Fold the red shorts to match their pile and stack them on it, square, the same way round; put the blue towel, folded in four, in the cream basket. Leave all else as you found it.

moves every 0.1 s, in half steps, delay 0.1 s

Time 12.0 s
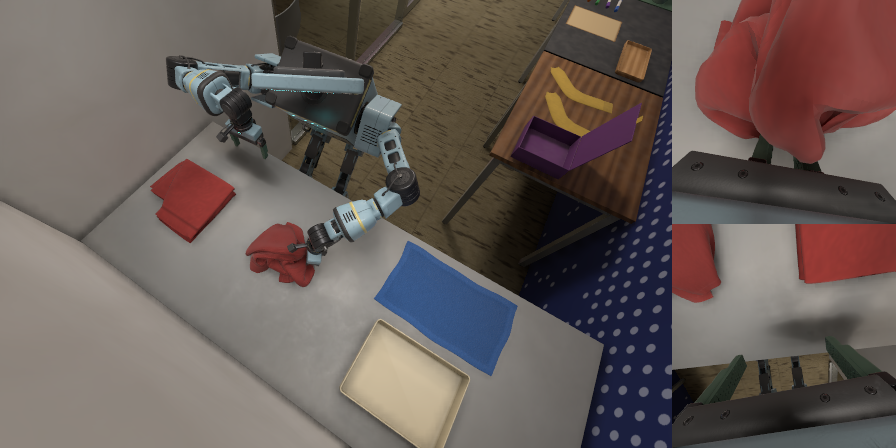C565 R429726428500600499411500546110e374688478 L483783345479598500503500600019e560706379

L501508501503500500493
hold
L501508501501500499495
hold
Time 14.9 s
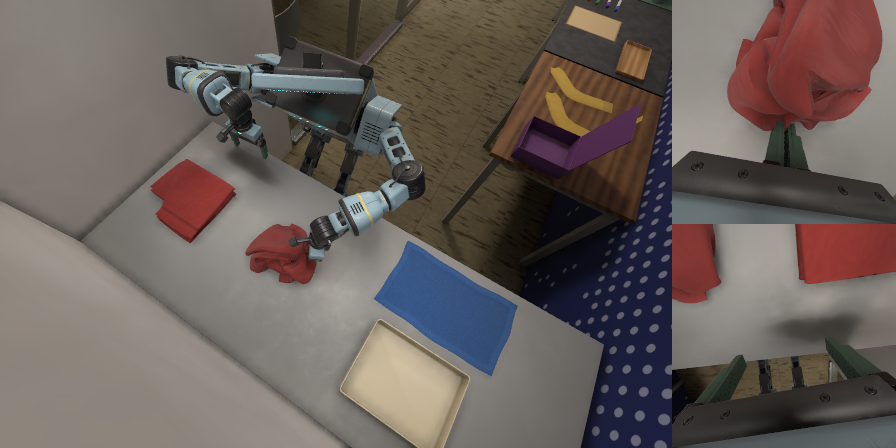C565 R429726428500600499411500546110e374688478 L485766344479598501503500600003e563699382

L494436500499488518500
L490434502499488521500
L489434503497488523500
L487436504497486523500
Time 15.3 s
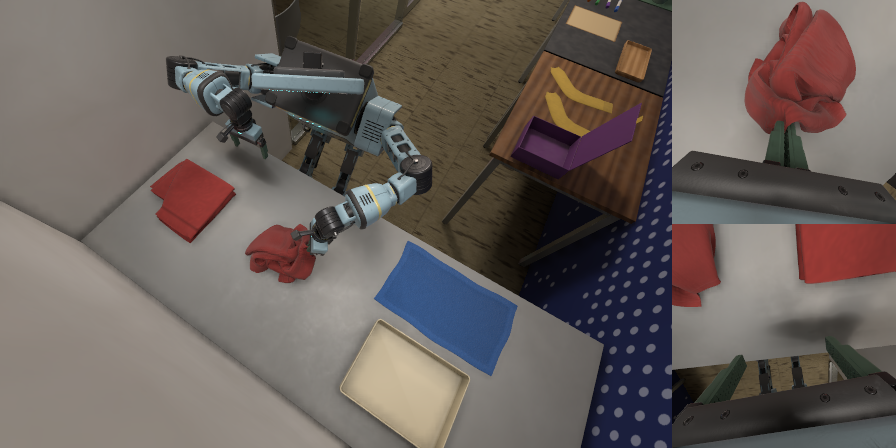C565 R429726428500600499411500546110e374688478 L484753344468595498495501600003e569695384

L487438504497486523500
L484436504497486523500
L484436504497486523500
L484434504497488523500
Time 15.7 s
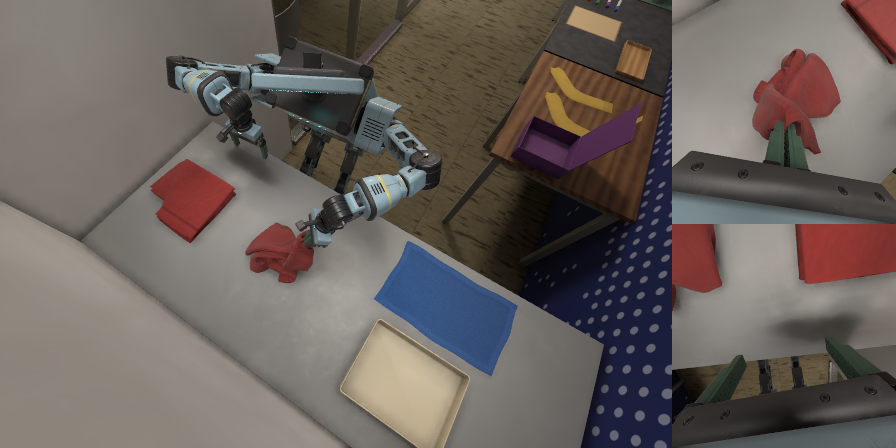C565 R429726428500600499411500546110e374688478 L481739345453588492485501599003e575692387

L486434506497488523500
L487432504496488521500
L487430504495488523500
L487428504493490521500
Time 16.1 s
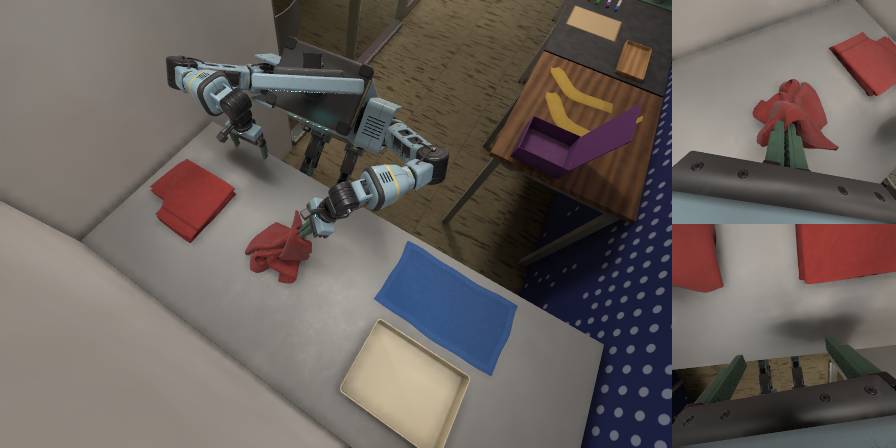C565 R429726428500600499411500546110e374688478 L478725346441579485476500597003e579690390

L489428506493492518500
L489428506493494518500e509492508
L489428506493494518500
L489426506490494519500
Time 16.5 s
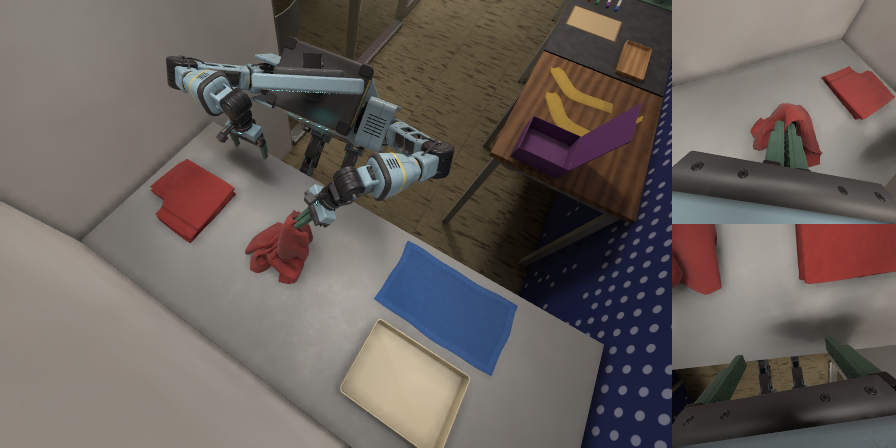C565 R429726428500600499411500546110e374688478 L475710347431569477470501595003e582687392

L487424507490494519500
L489426509492494517500
L490424507493492518500
L490422507492492520500
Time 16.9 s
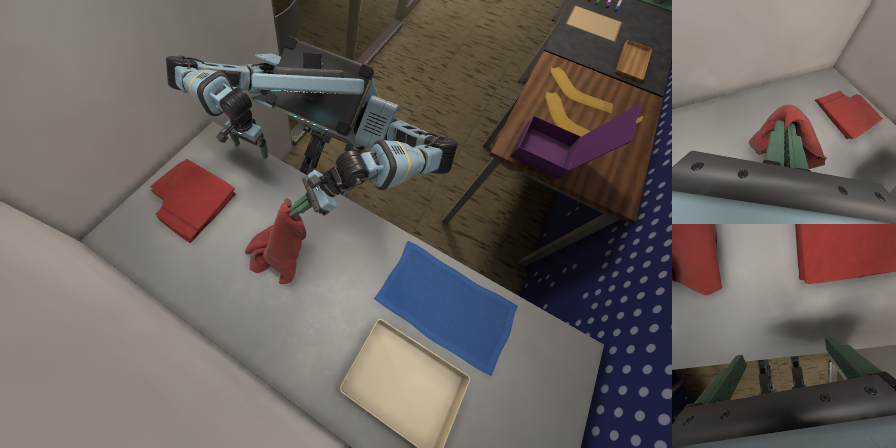C565 R429726428500600499411500546110e374688478 L473694349424558470465503594003e583683395

L489422509492494520500
L490422510490494519500
L490422510490494519500
L490422510492494520500
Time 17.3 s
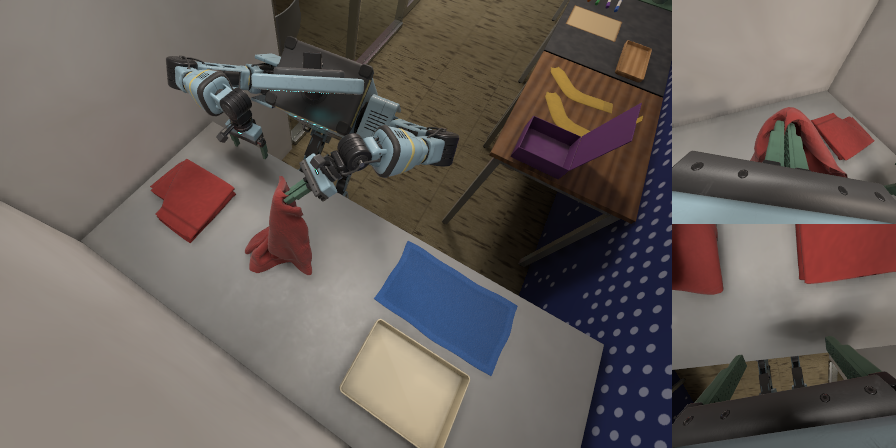C565 R429726428500600499411500546110e374688478 L470678350419545463460503592003e583679398

L490422510493494518500
L490420510493492518500
L489418511492492520500e489480511
L490418513490494519500
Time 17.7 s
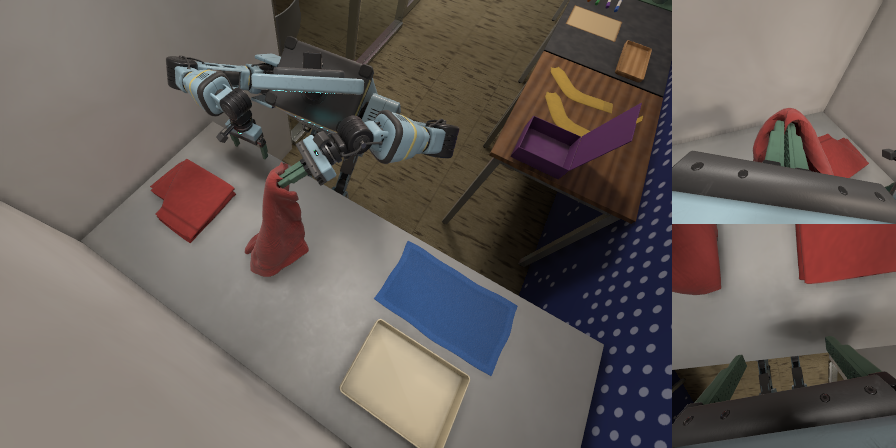C565 R429726428500600499411500546110e374688478 L468661352416532457455503589003e581674401

L493422510492494517500
L493424510492494517500
L493430513493494518500
L493436510493494516500
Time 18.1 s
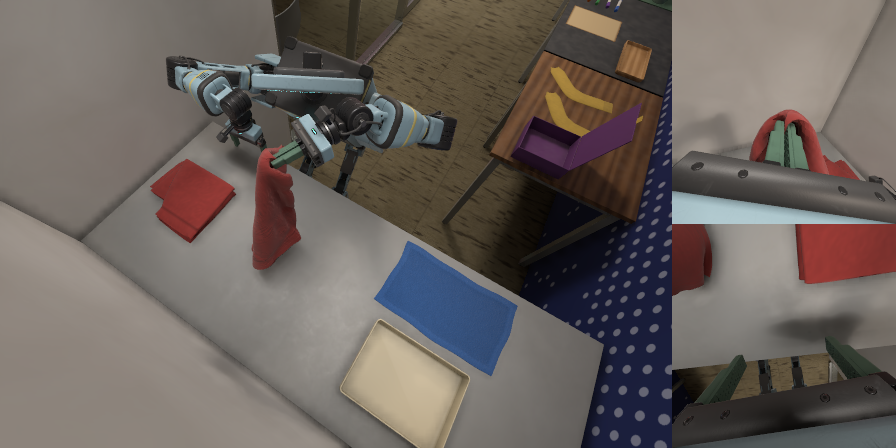C565 R429726428500600499411500546110e374688478 L466644355415519451451503587003e578669404

L494442509495496514500
L494448509494496511500
L496452507496496510500
L497460506496496510500
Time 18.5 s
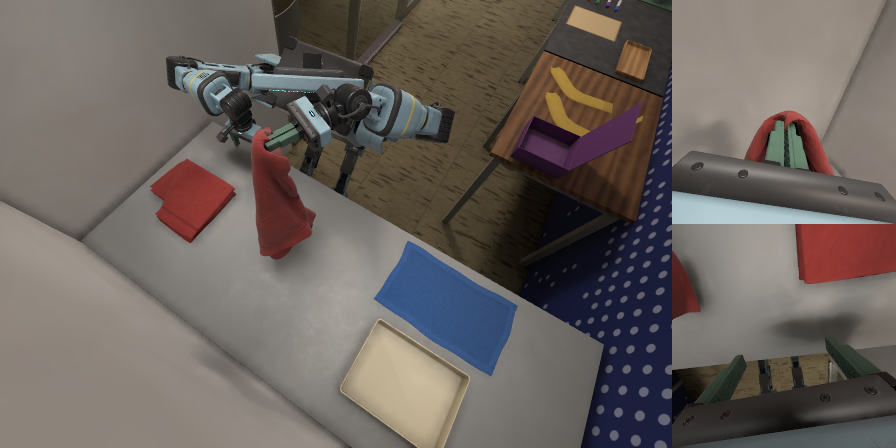C565 R429726428500600499411500546110e374688478 L464632357415509448448501585003e575665407

L497466506497498509500
L499472504497498506500
L499478504497498506500
L497482503497498506500
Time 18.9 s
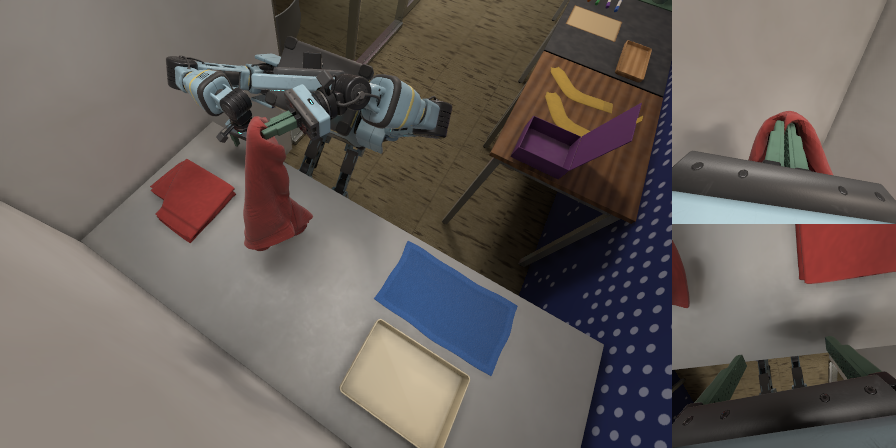C565 R429726428500600499411500546110e374688478 L464625358416503446446500584003e573663409

L499486501
L500492500
hold
hold
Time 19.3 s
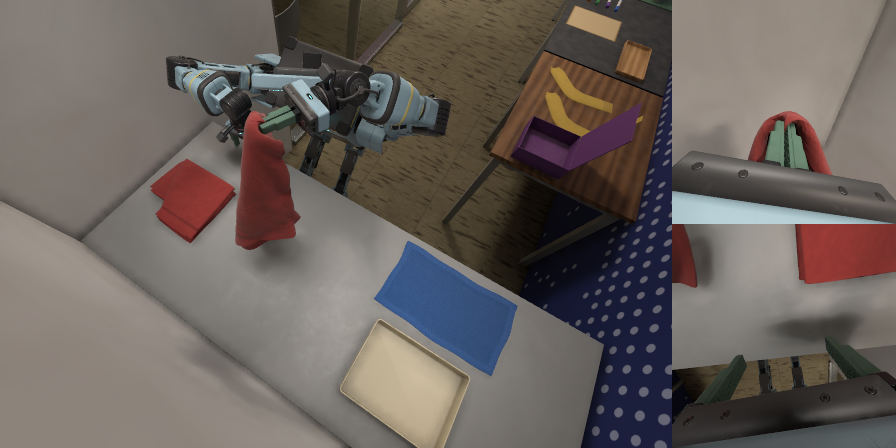C565 R429726428500600499411500546110e374688478 L463622358416501446446500584003e572662409

hold
hold
hold
hold
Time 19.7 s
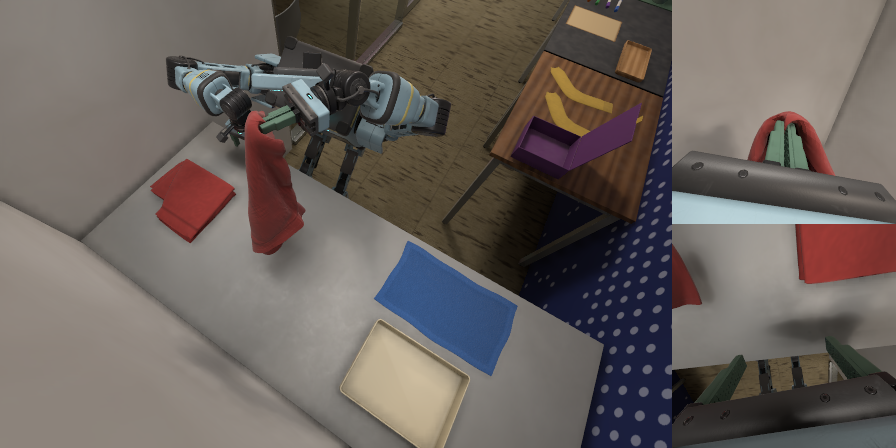C565 R429726428500600499411500546110e374688478 L463622358416501446446500584003e572662409

hold
hold
hold
hold
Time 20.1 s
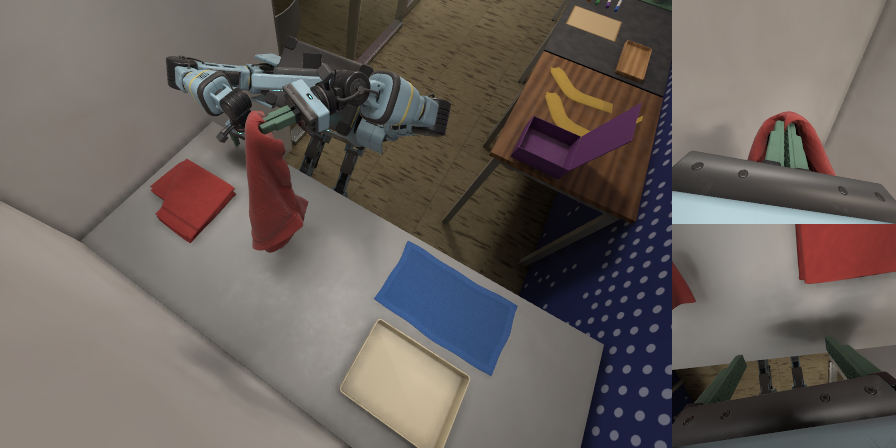C565 R429726428500600499411500546110e374688478 L463622358416501446446500584003e572662409

hold
hold
hold
hold
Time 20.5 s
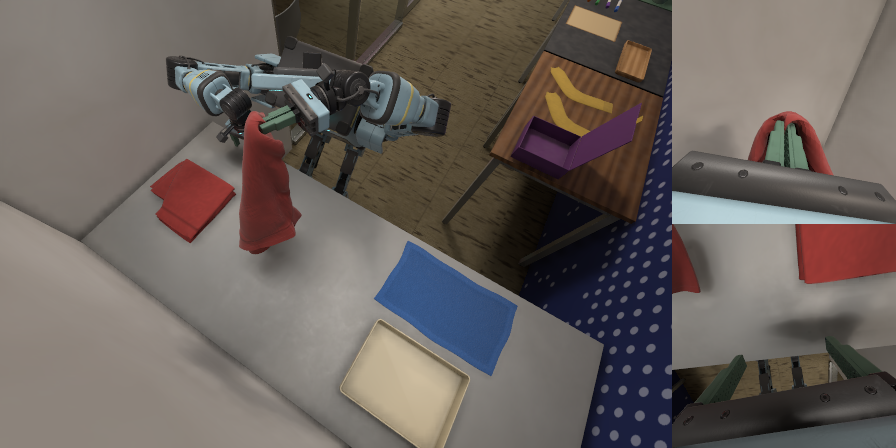C565 R429726428500600499411500546110e374688478 L463622358416501446446500584003e572662409

hold
hold
hold
hold
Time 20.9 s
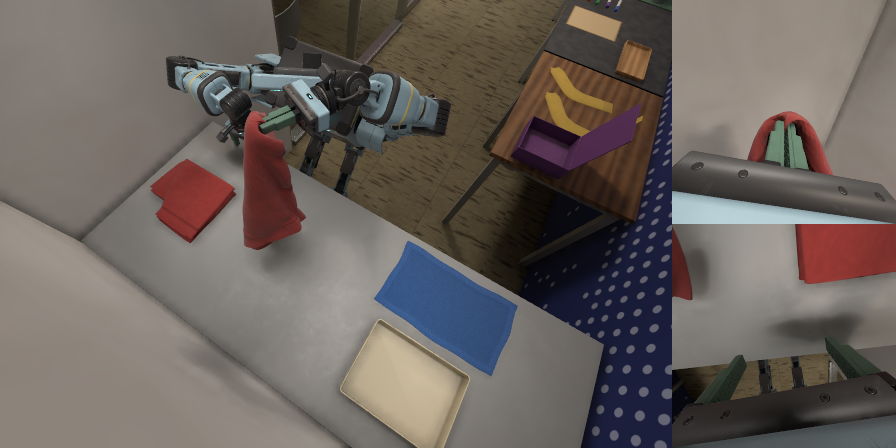C565 R429726428500600499411500546110e374688478 L463622358416501446446500584003e572662409

hold
hold
hold
hold
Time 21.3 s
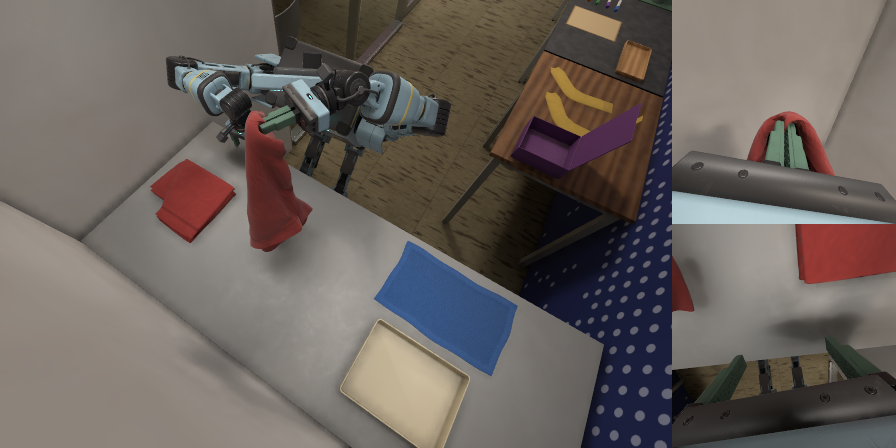C565 R429726428500600499411500546110e374688478 L463622358416501446446500584003e572662409

hold
hold
hold
hold
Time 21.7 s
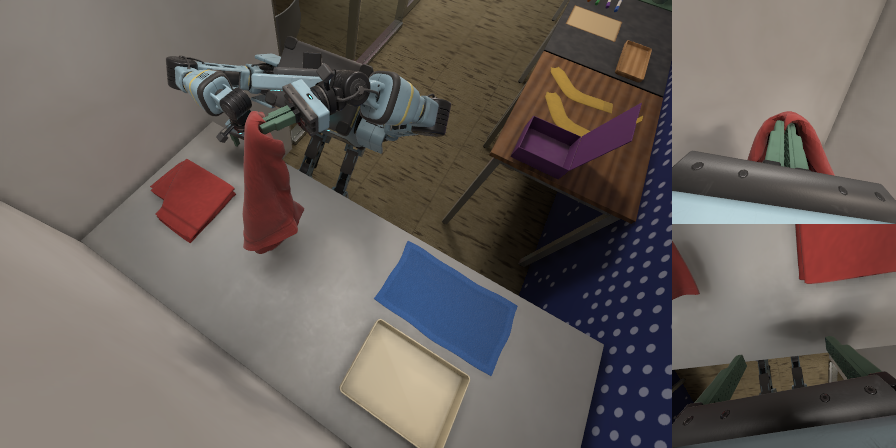C565 R429726428500600499411500546110e374688478 L463622358416501446446500584003e572662409

hold
hold
hold
hold
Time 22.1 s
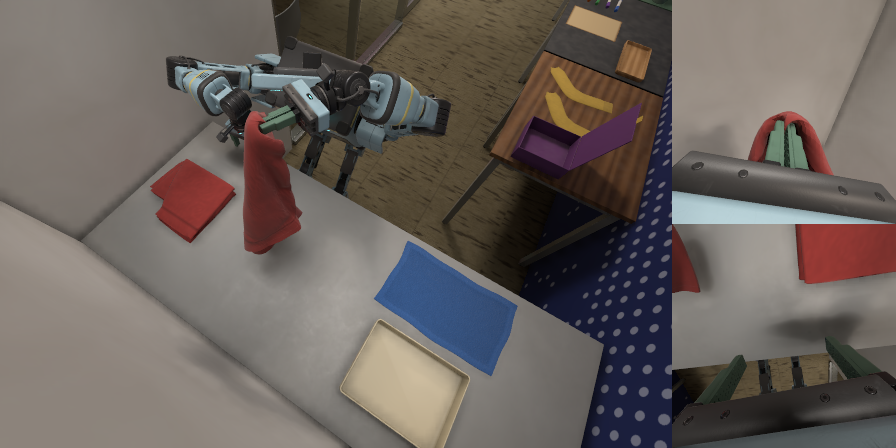C565 R429726428500600499411500546110e374688478 L463622358416501446446500584003e572662409

hold
hold
hold
hold
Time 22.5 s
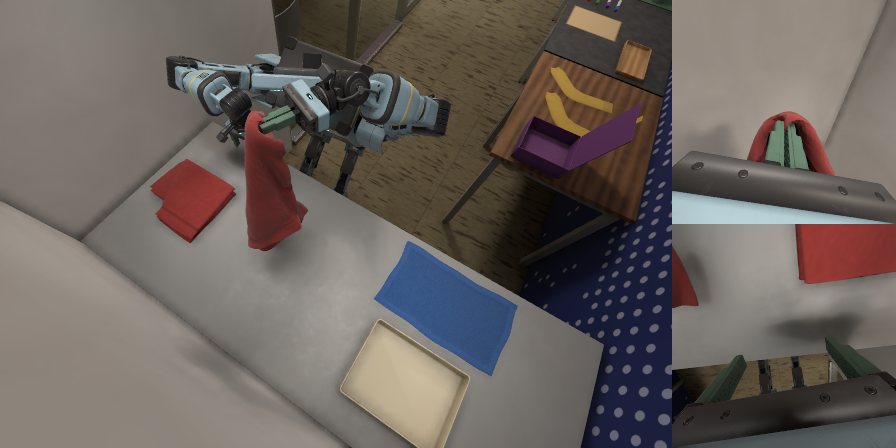C565 R429726428500600499411500546110e374688478 L463622358416501446446500584003e572662409

hold
hold
hold
hold
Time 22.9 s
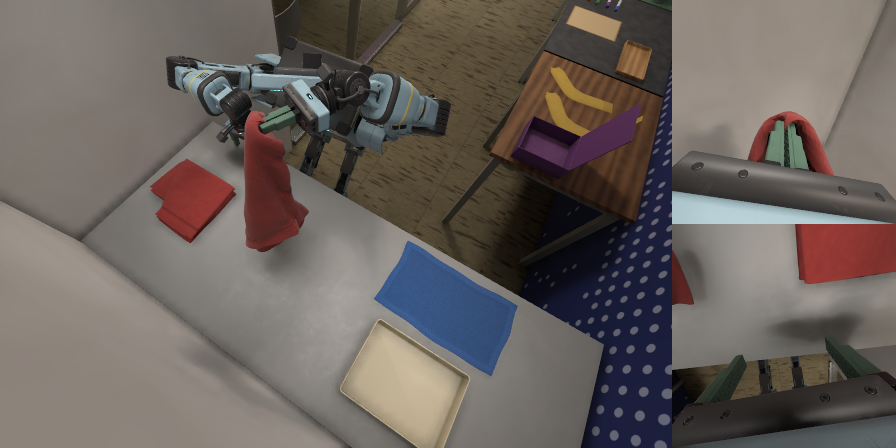C565 R429726428500600499411500546110e374688478 L463622358416501446446500584003e572662409

hold
hold
hold
hold
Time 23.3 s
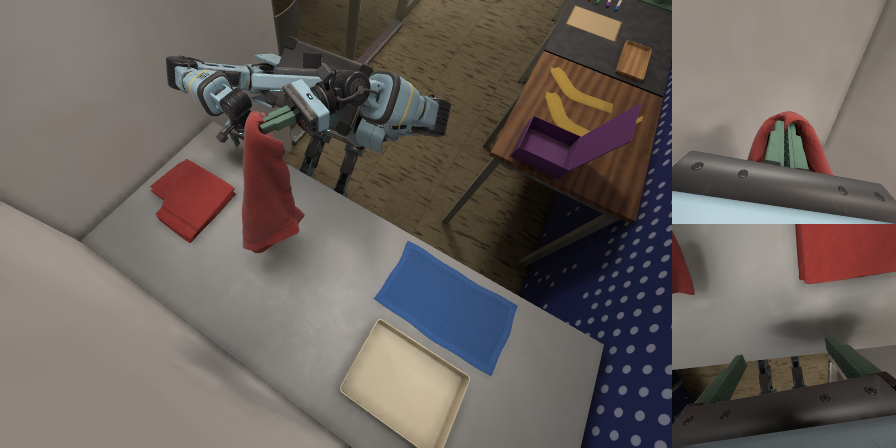C565 R429726428500600499411500546110e374688478 L463622358416501446446500584003e572662409

hold
hold
hold
hold
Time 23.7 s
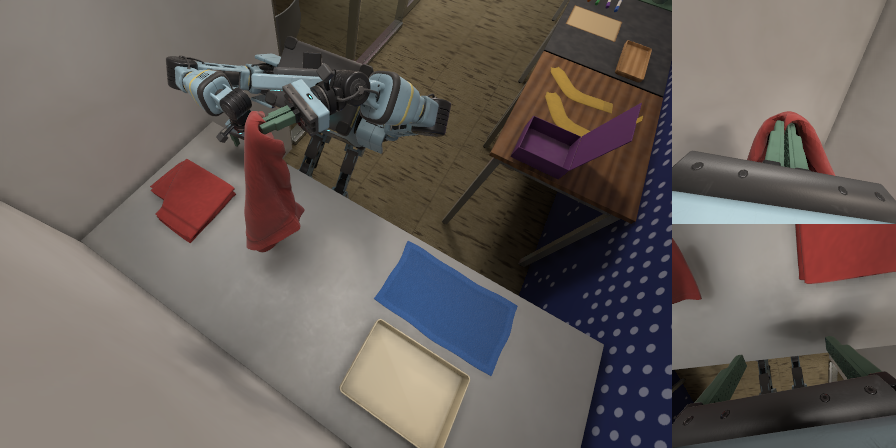C565 R429726428500600499411500546110e374688478 L463622358416501446446500584003e572662409

hold
hold
hold
hold
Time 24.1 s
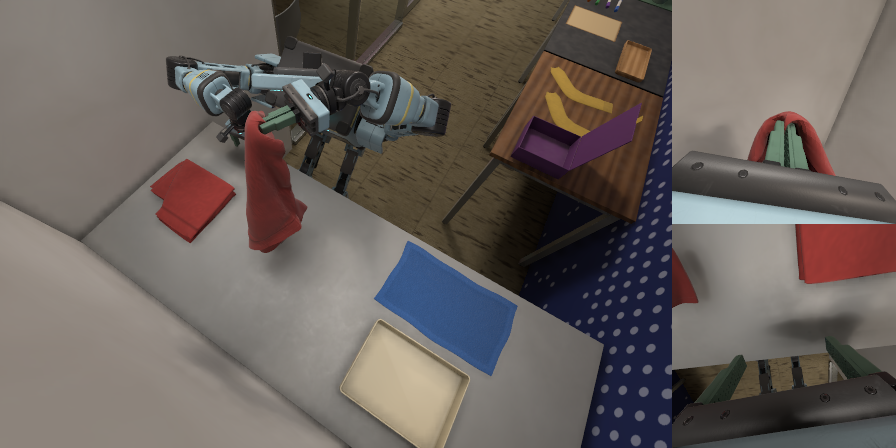C565 R429726428500600499411500546110e374688478 L463622358416501446446500584003e572662409

hold
hold
hold
hold
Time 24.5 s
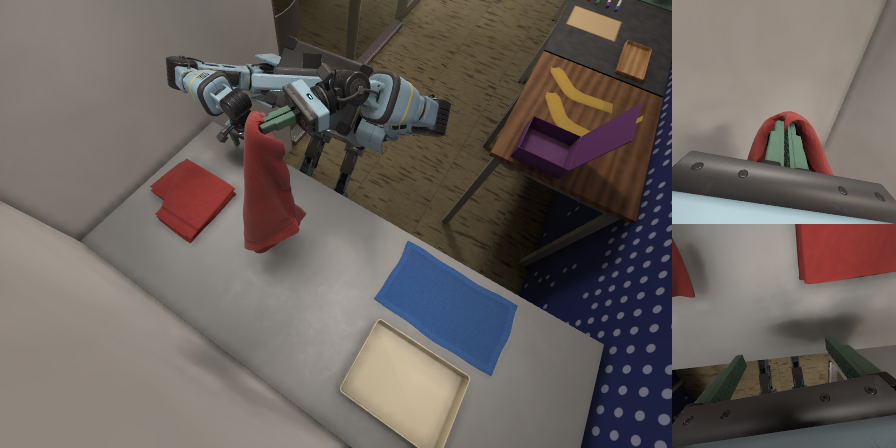C565 R429726428500600499411500546110e374688478 L463622358416501446446500584003e572662409

hold
hold
hold
hold
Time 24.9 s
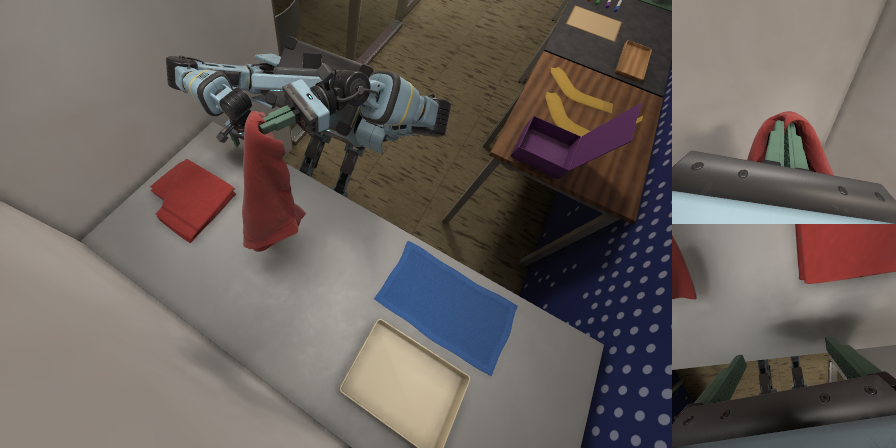C565 R429726428500600499411500546110e374688478 L463622358416501446446500584003e572662409

hold
hold
hold
hold
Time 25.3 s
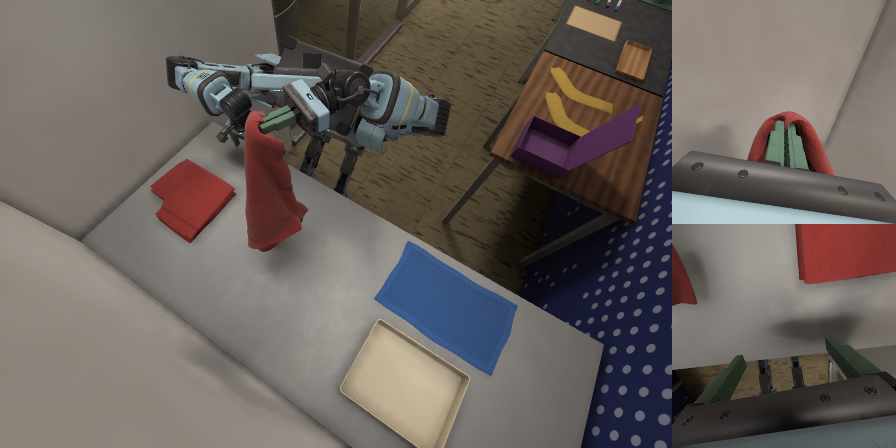C565 R429726428500600499411500546110e374688478 L463622358416501446446500584003e572662409

hold
hold
hold
hold
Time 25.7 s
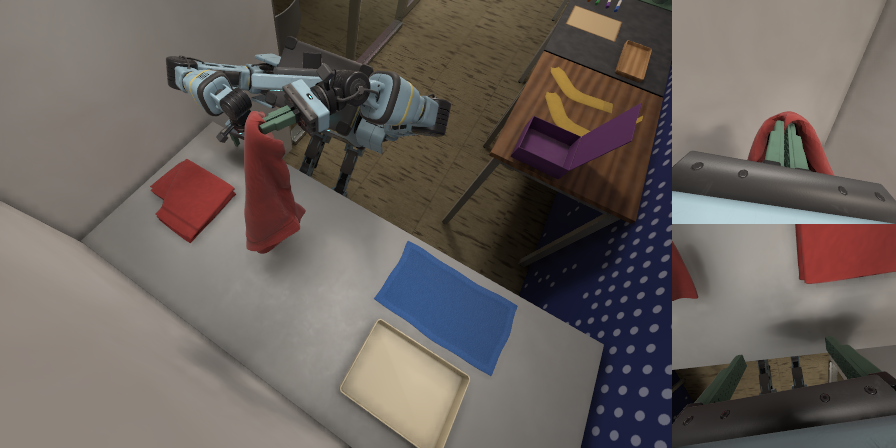C565 R429726428500600499411500546110e374688478 L463622358416501446446500584003e572662409

hold
hold
hold
hold
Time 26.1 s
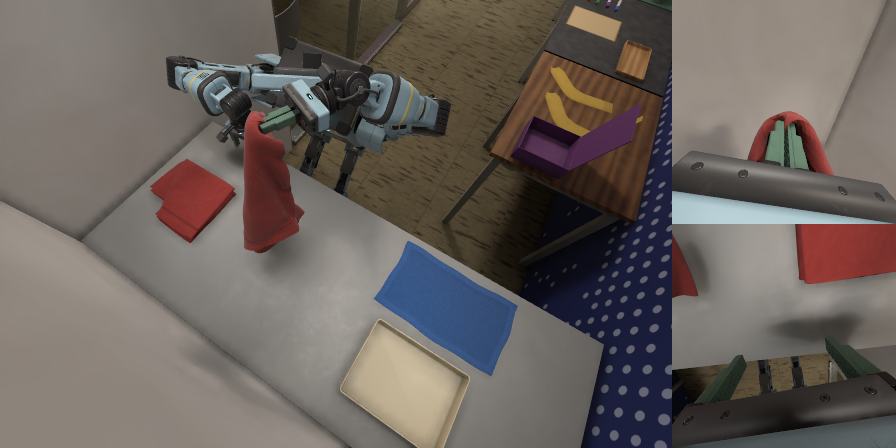C565 R429726428500600499411500546110e374688478 L463622358416501446446500584003e572662409

hold
hold
hold
hold
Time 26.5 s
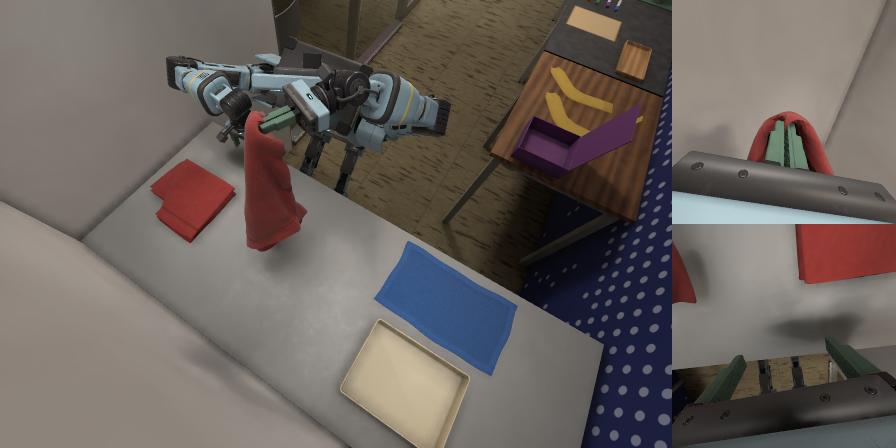C565 R429726428500600499411500546110e374688478 L463622358416501446446500584003e572662409

hold
hold
hold
hold
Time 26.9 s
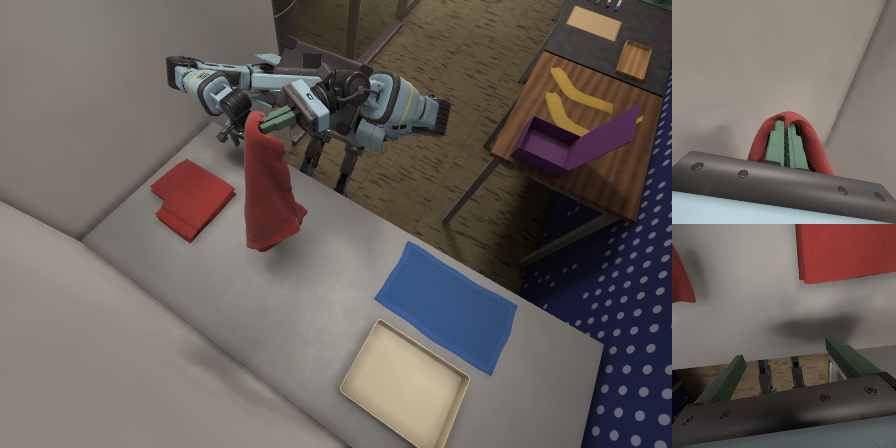C565 R429726428500600499411500546110e374688478 L463622358416501446446500584003e572662409

hold
hold
hold
hold
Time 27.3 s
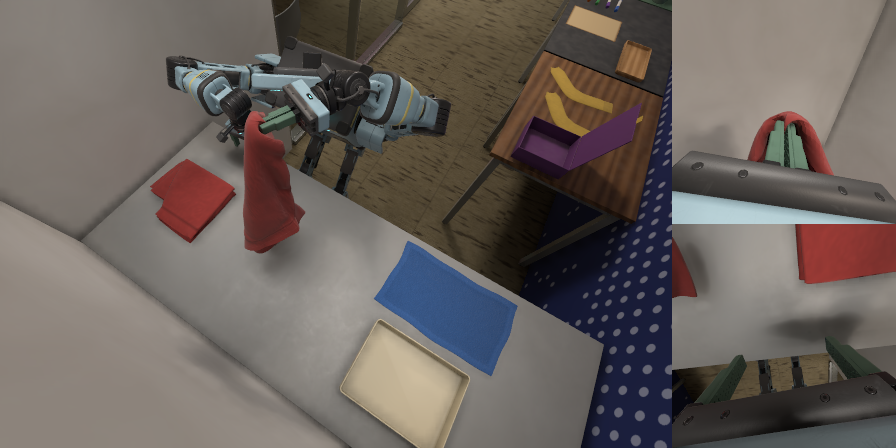C565 R429726428500600499411500546110e374688478 L463622358416501446446500584003e572662409

hold
hold
hold
hold
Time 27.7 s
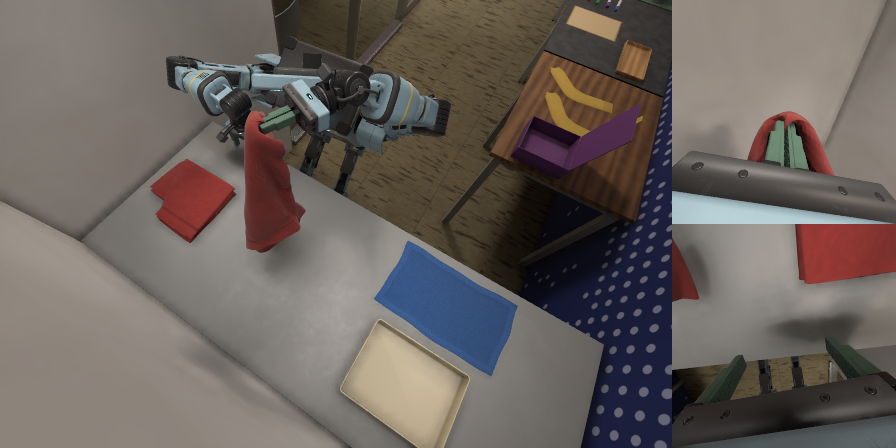C565 R429726428500600499411500546110e374688478 L463622358416501446446500584003e572662409

hold
hold
hold
hold
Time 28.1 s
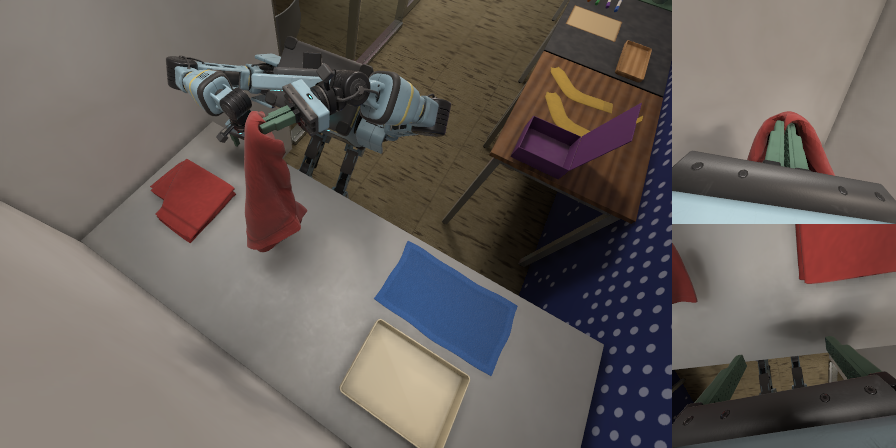C565 R429726428500600499411500546110e374688478 L463622358416501446446500584003e572662409

hold
hold
hold
hold
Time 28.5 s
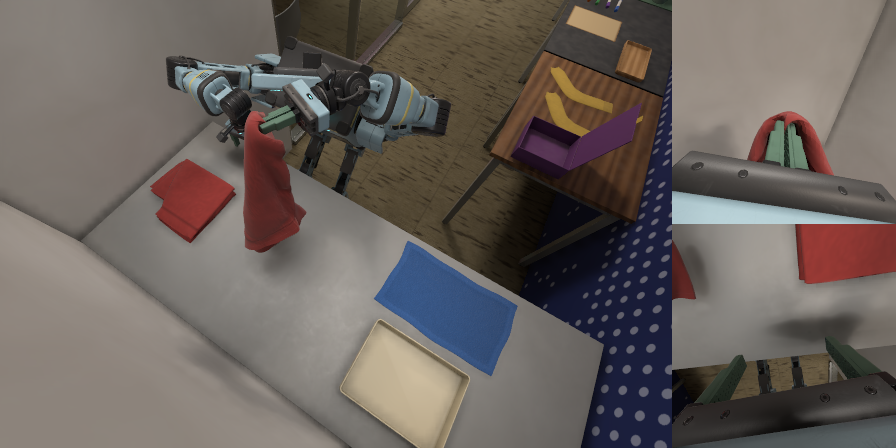C565 R429726428500600499411500546110e374688478 L463622358416501446446500584003e572662409

hold
B501502500
B503506500
B505513500
B508520500
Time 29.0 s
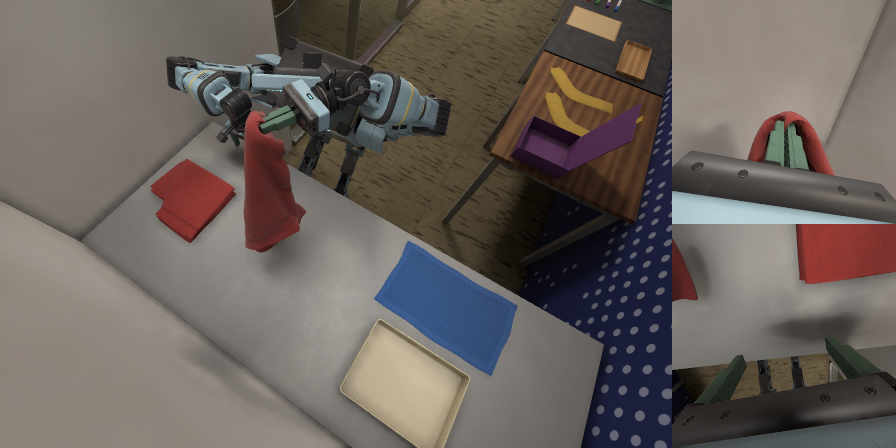C565 R430726427500600499411501546110e374688477 L464622358416501446446500584003e573662409

B510525500
B512529500
B513533500
B514535500
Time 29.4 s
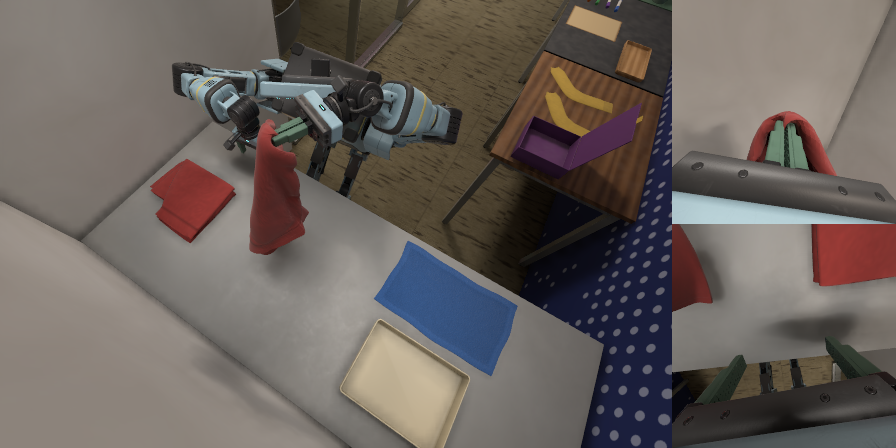C565 R437726419500600499411501546110e381688469 L471622349416501446446500584003e580662400

B514535500
B514533500
B513531500
B511527500
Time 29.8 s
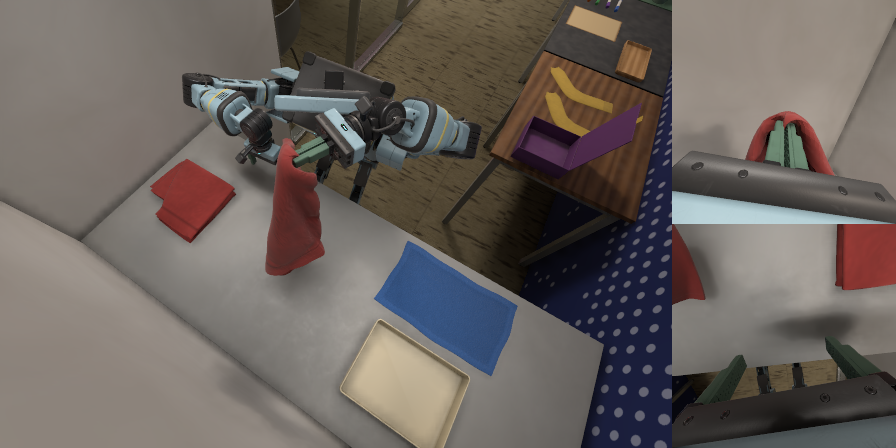C565 R448726407500600499411500546110e392688457 L482622337416501446446500584003e591662388

B509522500
B506516500
B503509500
hold
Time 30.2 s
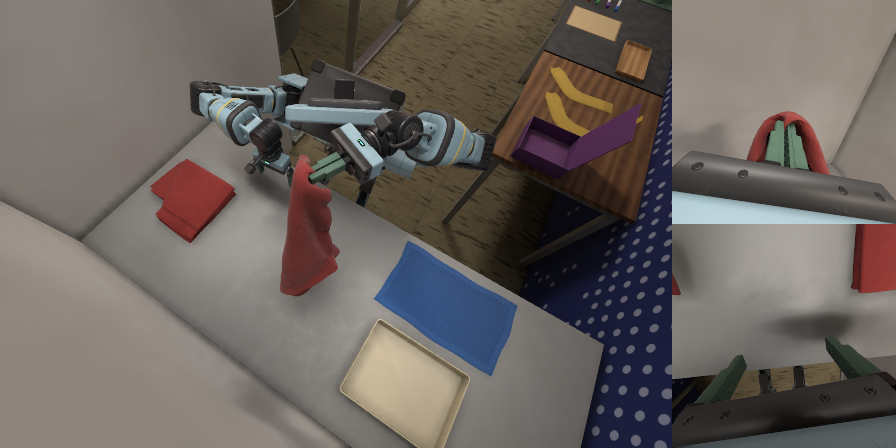C565 R455726398500600499411500546110e399688449 L489622328416501446446500584003e598662380

hold
hold
hold
hold
